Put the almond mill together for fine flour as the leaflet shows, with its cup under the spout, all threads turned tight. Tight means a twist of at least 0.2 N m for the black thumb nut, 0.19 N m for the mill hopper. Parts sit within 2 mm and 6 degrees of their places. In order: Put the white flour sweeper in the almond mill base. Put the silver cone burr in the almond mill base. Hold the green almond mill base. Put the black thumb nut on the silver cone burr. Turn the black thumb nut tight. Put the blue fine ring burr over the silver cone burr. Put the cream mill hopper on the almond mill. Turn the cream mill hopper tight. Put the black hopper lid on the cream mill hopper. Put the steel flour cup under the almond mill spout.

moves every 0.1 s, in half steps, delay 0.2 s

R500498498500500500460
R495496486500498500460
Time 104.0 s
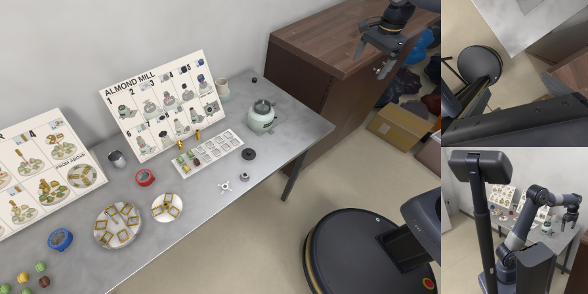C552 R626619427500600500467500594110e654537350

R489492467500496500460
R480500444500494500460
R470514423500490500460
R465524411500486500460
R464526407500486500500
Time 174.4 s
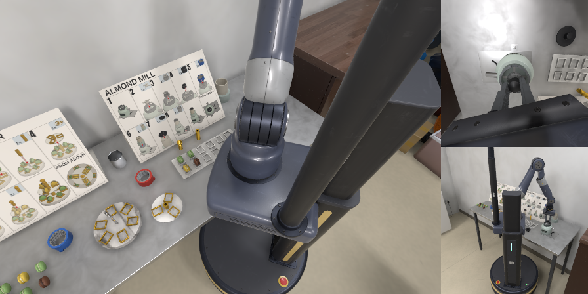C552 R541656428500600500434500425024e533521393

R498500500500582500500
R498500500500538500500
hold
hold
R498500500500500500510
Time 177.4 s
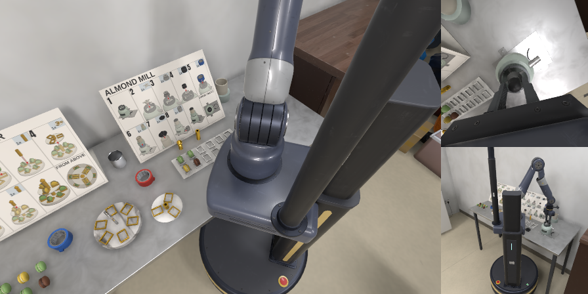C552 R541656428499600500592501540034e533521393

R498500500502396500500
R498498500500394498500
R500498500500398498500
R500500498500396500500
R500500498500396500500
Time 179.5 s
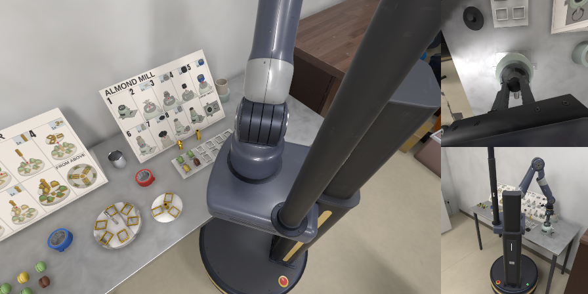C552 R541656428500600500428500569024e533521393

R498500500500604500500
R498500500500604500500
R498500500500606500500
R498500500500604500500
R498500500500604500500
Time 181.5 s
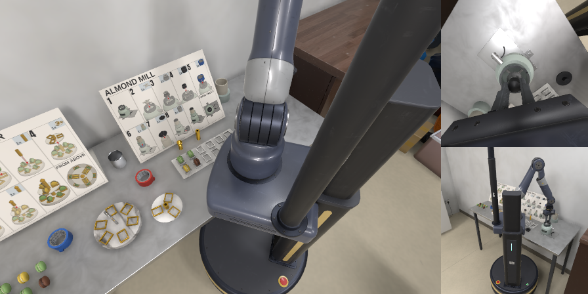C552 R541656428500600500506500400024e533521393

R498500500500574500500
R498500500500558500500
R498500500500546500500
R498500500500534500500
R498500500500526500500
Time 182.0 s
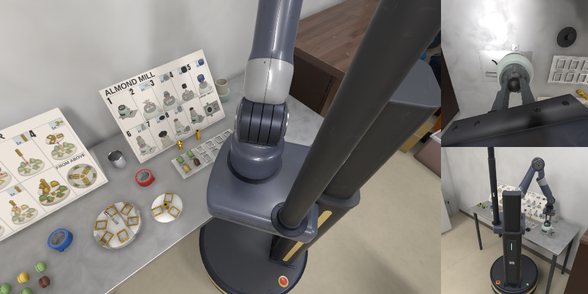C552 R541656428500600500440500420024e533521393

R498500500500516500500
hold
hold
R498498500500502500540
R498498500500502500540
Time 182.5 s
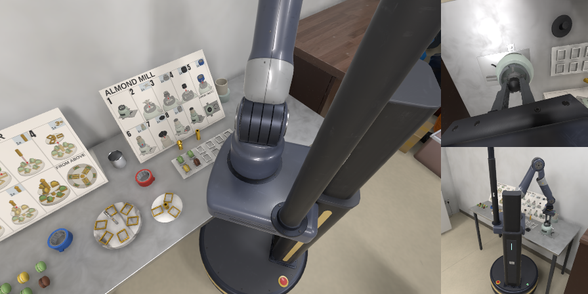C552 R541656428500600500429500430024e533521393

R500496498500502500540
R500494498500500500538
R496482498500496500500
R486466497500492500500
R461452492500482500500
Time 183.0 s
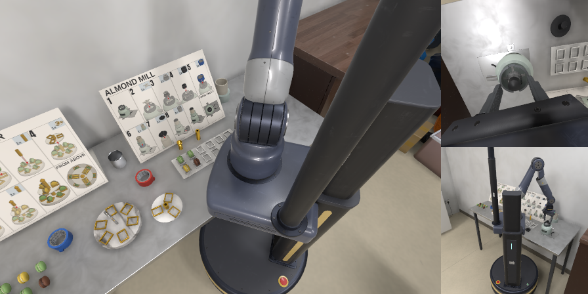C552 R541655428500600500428500430060e533520392

R432446485500470500500
R411454479500464500500
R401466472500462500500
R398478468500462500500
R396484465498462502500
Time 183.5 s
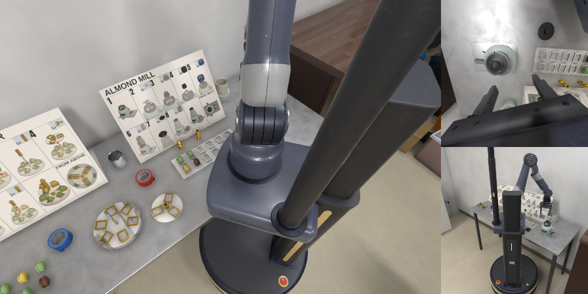C552 R525643425500600500447501415075e525514380

R396490463498462502500
R397492458500462502500
R399496456500462502500
R397496454498462502500
R399498452498462502500
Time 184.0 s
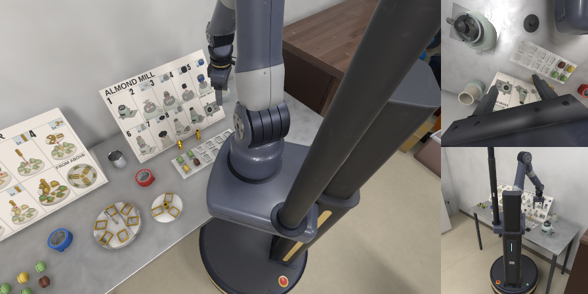C552 R497639415501600501480501402075e515511370

R400502448500462502500
R404504448500464502500
R404504446498462500500
R406504443498462500500
R405506439498462502500
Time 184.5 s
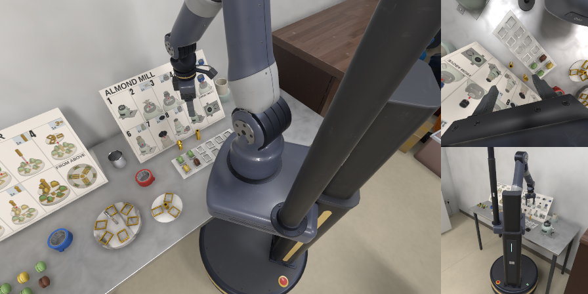C552 R470639401500600501515501401075e506512366

R409508439498464502500
R409508439498462502500
R411510437498462502500
R413510433500462500500
R412512431500462500500
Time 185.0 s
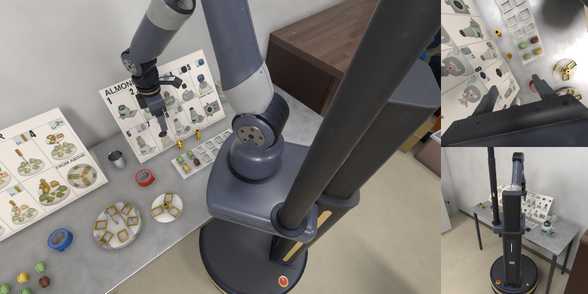C552 R445641385500600500549500413075e493515363

R414512428498462502500
R418514428498462502500
R420514426498462502500
R422516426498462500500
R424516423500462500500
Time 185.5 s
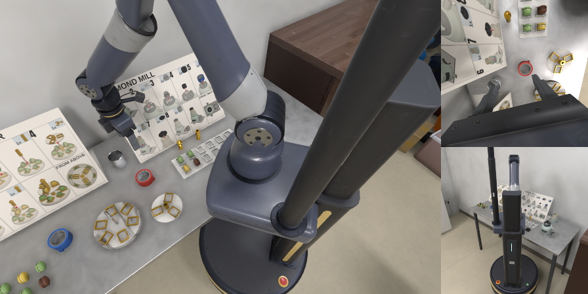C552 R422644366500600501576500435075e478521356

R425518421500462502500
R427518419498462502500
R431520421498464500500
R435520420498464500500
R437524416500462502500
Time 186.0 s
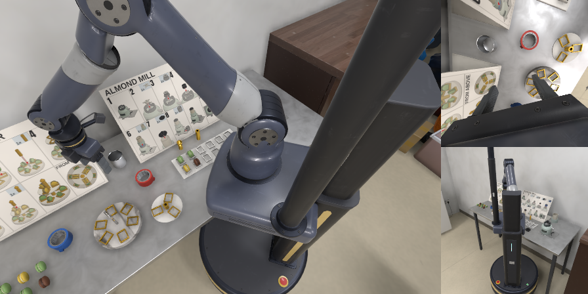C552 R401649344500600500594500467075e464531347

R437526414500462502500
R441528414498462500500
R445530415498462500500
R449536415498464502500
R453544416500464502500
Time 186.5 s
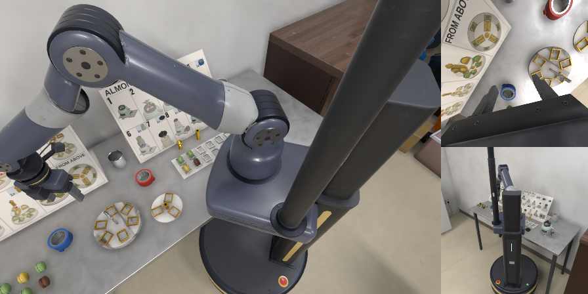C552 R384656321501600500600499502075e451545335

R462556428500464500500
R470564441498468500500
R482558466498478502500
R495546488498488502500
R502524498
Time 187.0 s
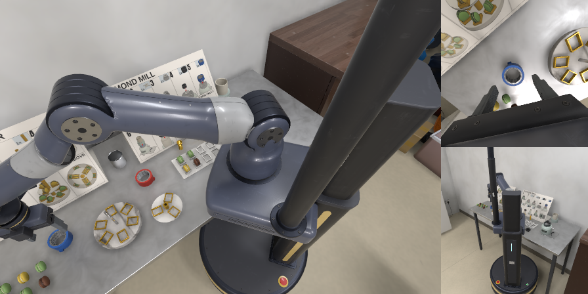C552 R372671301501600500594499533075e442567323

hold
R502498502
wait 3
R502496502
R504496502
hold
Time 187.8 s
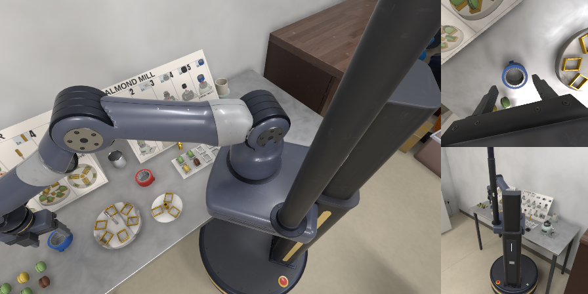C552 R372676300500600500593500536075e441572322

hold
hold
R503516508
R501534514
R501538512
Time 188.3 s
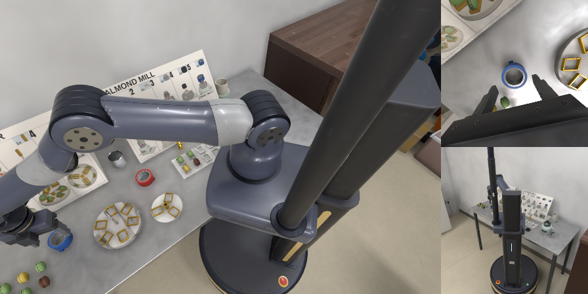C552 R372676301500600500593500536075e441571322

R501530506
R502516502
hold
hold
R502498502500500500478
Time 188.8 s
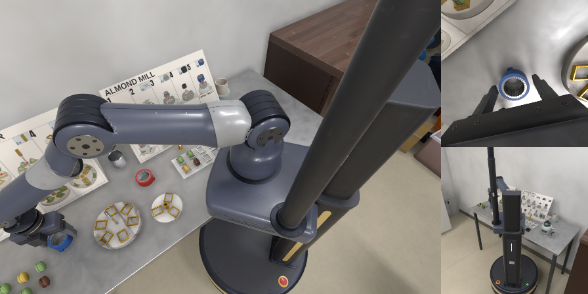C552 R372684302500600500593500536075e439576322

hold
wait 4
R502496502500500500492
hold
hold
R502498500
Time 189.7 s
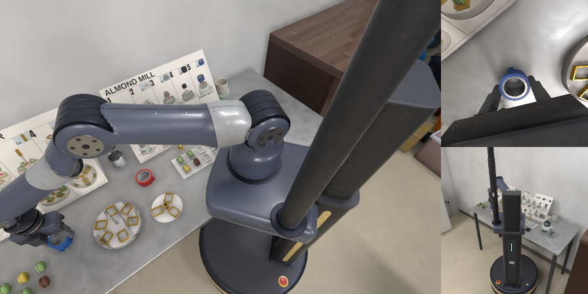C552 R372684302500600500593500536059e439576322

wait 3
R507468505
R514438515500498500500
R530422535500496500500
R546426554500496500500
R557432566500496500500
R566444570500496500500
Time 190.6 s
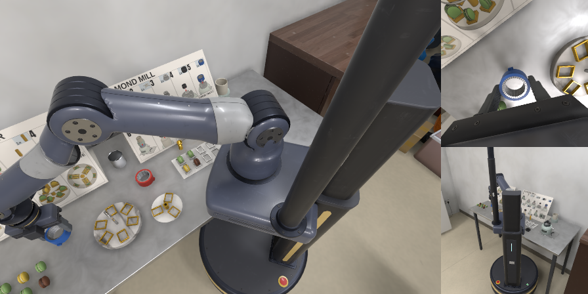C552 R375674306500600500593500538059e442566325

R570452573500496500500
R572456575502496498500
R574460575502496498500
R576462575500496500500
R578464574500496500500
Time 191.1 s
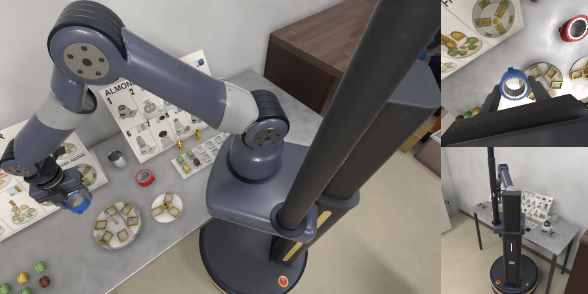C552 R393659325499600500591500541059e454542335

R578468574500496498500
R578470572500494498500
R580470572
R582472572502496500500
R582474570502496500500
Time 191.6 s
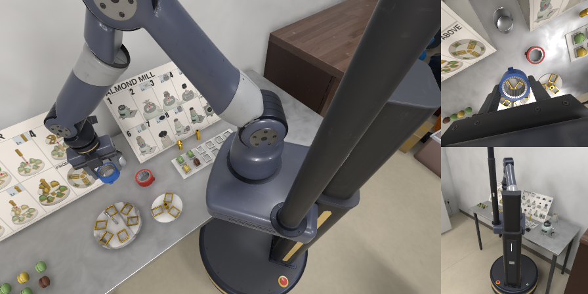C552 R413650345500600499589500545059e468527346

R582474570500496500500
R584476570500496498500
R588476569502496498500
R588478569502494500500
R585480568
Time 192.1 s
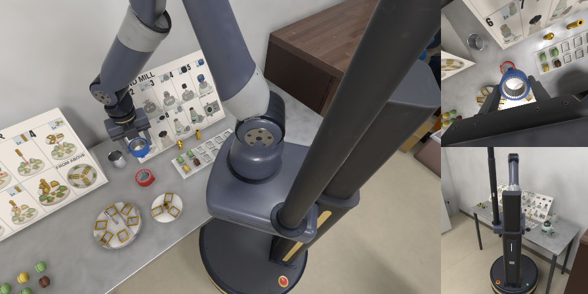C552 R436643363500600499587501549059e485517355

R587480567500496498500
R589480567500496498500
R589482563502496498500
R589484563502496498500
R591484565502496498500
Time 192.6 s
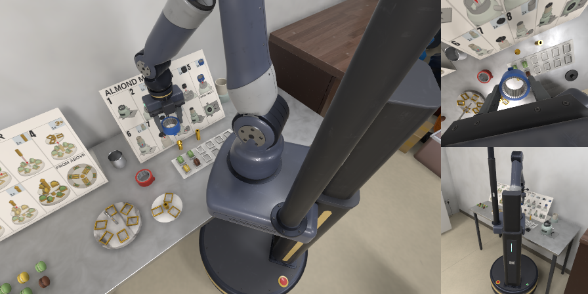C552 R460638382499600499585501552059e504511358

R591486565502496500500
R591488561500494500500
R595488561500494498500
R595490561
R595492561502496498500
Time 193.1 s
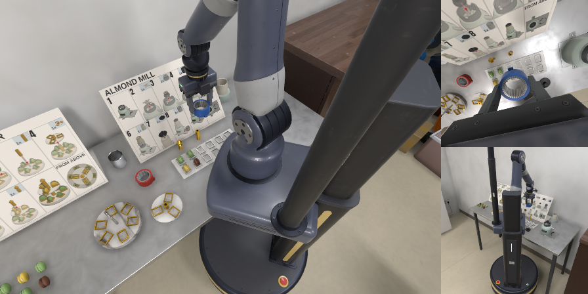C552 R484634398499600500583501556059e516509357

R595494561502496498500
R597498558502496498500
R596502556500496498500
R598508554500494498500
R598514552
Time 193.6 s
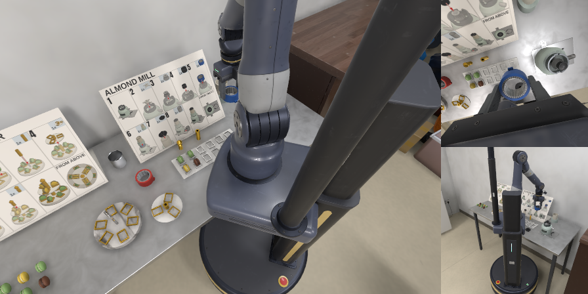C552 R510633413499600500581501559059e521509360

R596526548502496498500
R589540545500496498500
R564554534500496498500
R536560520
R517554510502498498500
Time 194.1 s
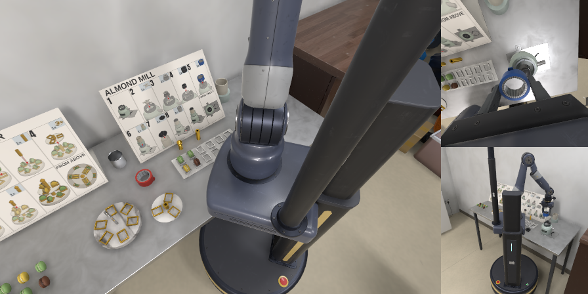C552 R536639426499600500578501562059e528513376

R506544503
R500536500
R500532500
R500520502
hold
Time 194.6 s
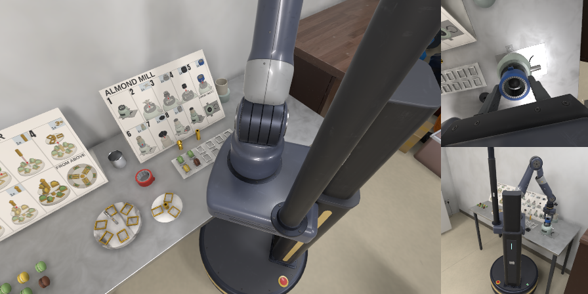C552 R541653429500600500577500564059e533519390

hold
hold
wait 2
R498500496
hold
R498500498
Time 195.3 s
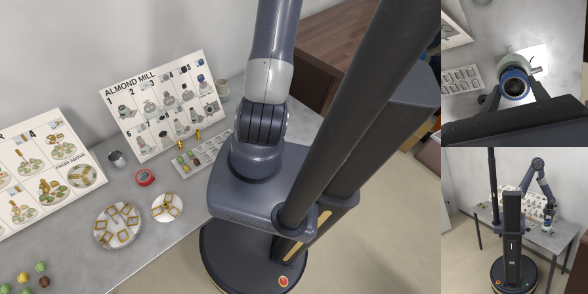C552 R541655429500600500577500564059e533520392

hold
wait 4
R500500498494500505500
R500502498487500513500
R500504498488500515500
R500506500
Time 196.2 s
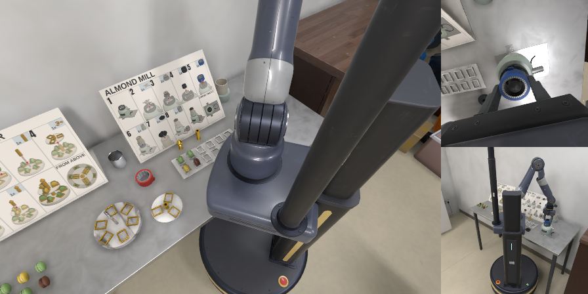C552 R541656428499600499577502564059e533521393

R500506500
R502502502500500502500
R502502502504500498500
R500502500507500491500
R498504498509500487500
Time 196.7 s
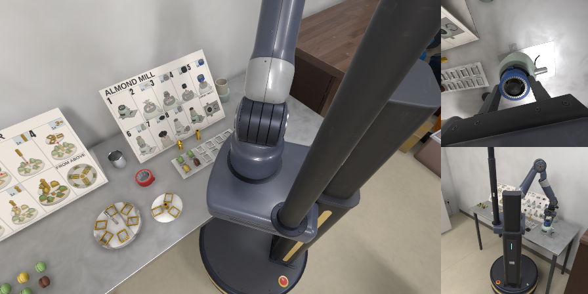C552 R541657429491599493577511563059e536523396

R498506498507500489500
R498508498505500493500
R498508498
R500506498
R500508500
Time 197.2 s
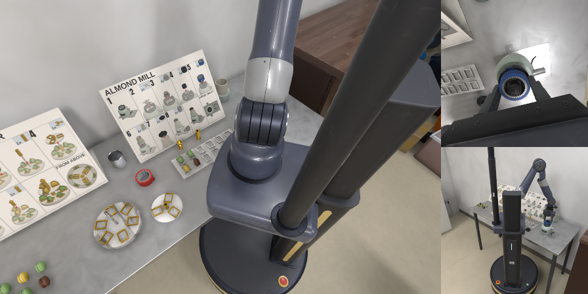C552 R541659428499600500577501564059e534523396

R500498500
hold
hold
hold
hold
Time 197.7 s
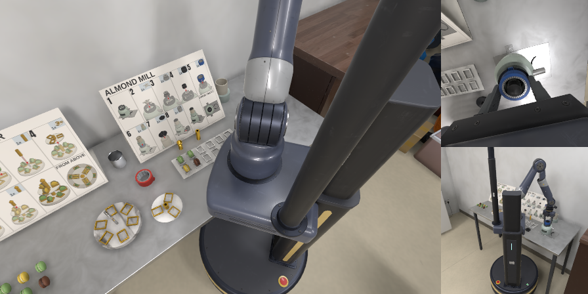C552 R541659428500600500577500564059e534523396

hold
R498498498500500500514
hold
R500496500
R500492500
R500476500
R494460503500496500500
R478456518500486500500
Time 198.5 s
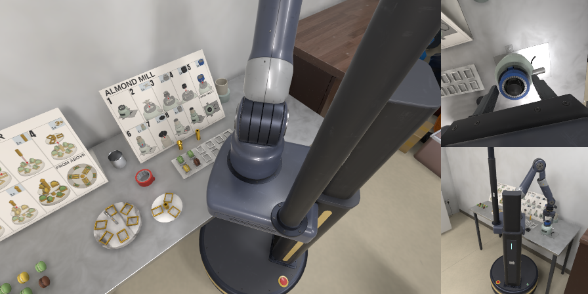C552 R541658429500600500577501564073e534522395

R458462539500476498500
R442474556500468498500
R430484566500466500500
R427492570500464502500
R427498570500464502500
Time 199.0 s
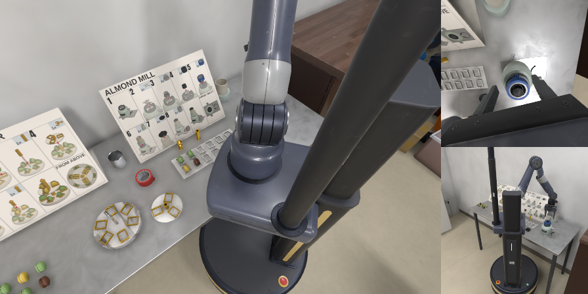C552 R533649436501600500566500575073e528519391

R427502572500464500500
R427504570500464500500
R427510570500464502500
R431516568502464502500
R436524561502466502500
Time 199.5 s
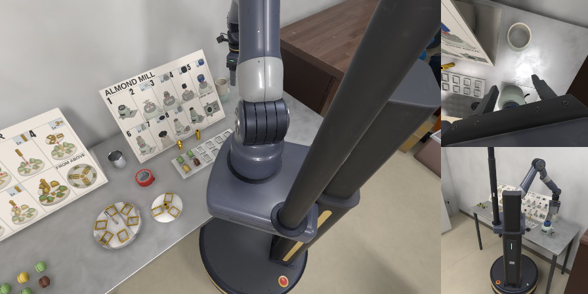C552 R513648456501600499537500593073e518525401

R445532552500470500500
R465540532500478500500
R485540514502488502500
R496526502502496502500
hold
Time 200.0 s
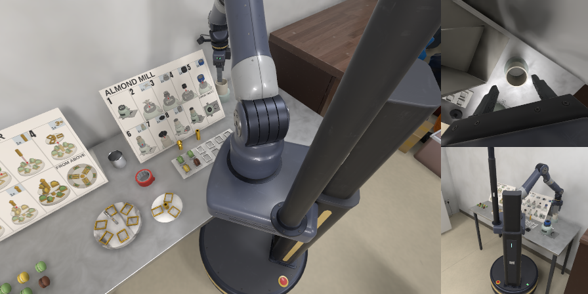C552 R497656471501600499508501600073e509537413

hold
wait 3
R502498498
hold
R502498498
hold
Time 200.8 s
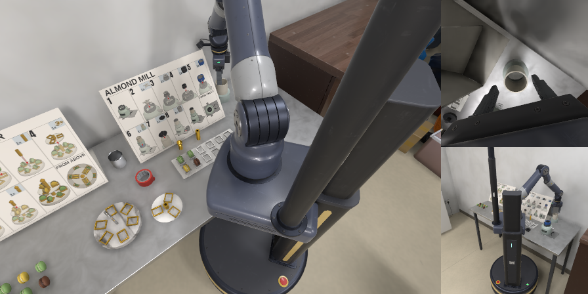C552 R497659471500600500506500600073e509539414

hold
R506518499
R510538501
R508550501
R502550500
R500542498
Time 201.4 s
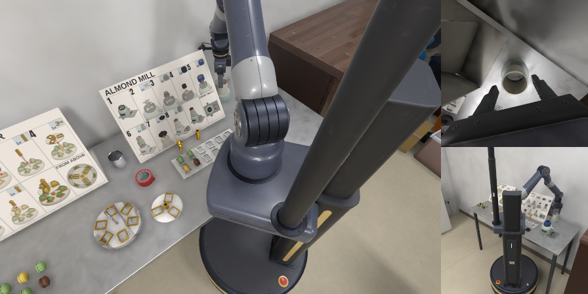C552 R498665472500600500506500600073e509541416

R500530498
R500514498
R500504498
R500500498
hold
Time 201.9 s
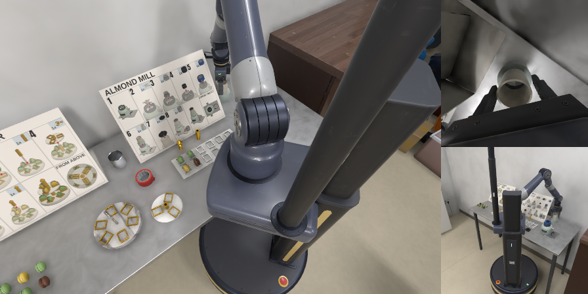C552 R498673471500600500506500600073e509547421

R500498498500500500478
hold
hold
hold
hold
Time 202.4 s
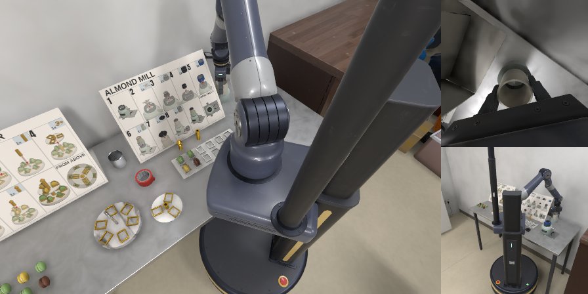C552 R498673471500600500506500600057e509547421

hold
R500498500500500500493
R500498500500500500504
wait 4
R505468493
R511438487500504500500
R527422473500506500500
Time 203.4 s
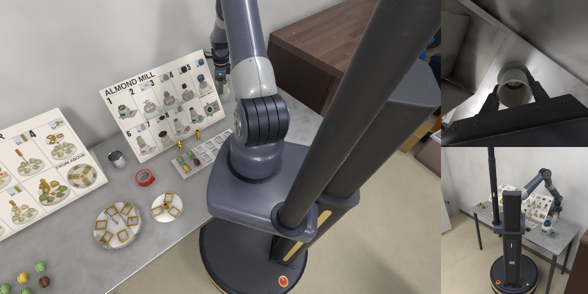C552 R498673471500600500506500600057e509547421

R542418457500508500500
R553422446500508500500
R556430440500508500500
R562434437498510500500
R564436435498510498500
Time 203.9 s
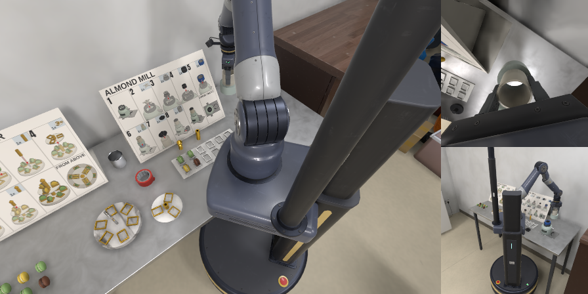C552 R508652462500600500512500599057e515531408

R563440433498508498500
R564446435500508500500
R567452433500508500500
R569458428500508498500
R567472431498508498500
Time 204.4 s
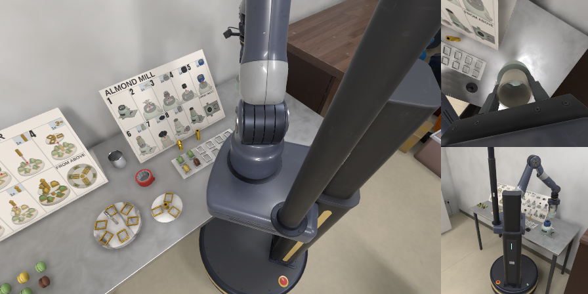C552 R525636444499600500521500598057e524517388

R558490440498508500500
R542518459500506500500
R524542477500504498500
R509546491
R502540498
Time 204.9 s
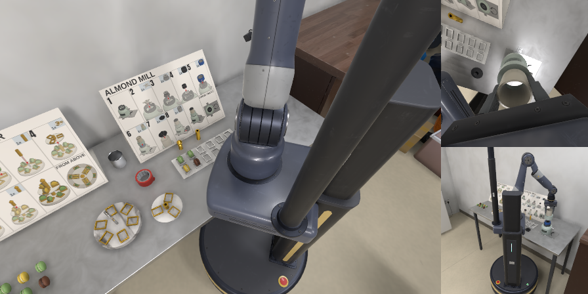C552 R540634429499600500527500596057e529512373

R500536500
R500532500
R500520498
hold
hold
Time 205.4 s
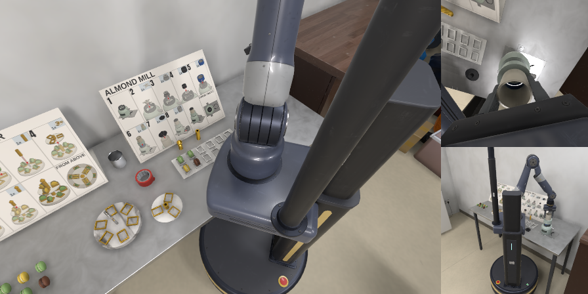C552 R541645428500600500528500596057e531515382

hold
hold
hold
R498500502
hold
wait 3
